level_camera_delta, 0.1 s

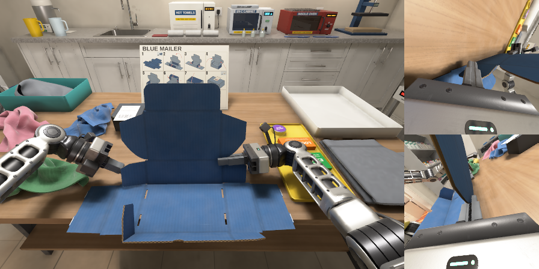R 58 398 410, -99 10 -4, 0 33 95, 3. L -223 431 399, 78 63 6, 63 -78 -1, 0. Base. Camera 1270, 0 59 80, 100 0 0

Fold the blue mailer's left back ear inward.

R501501501501501500497 L508487471506493509501 B500500500
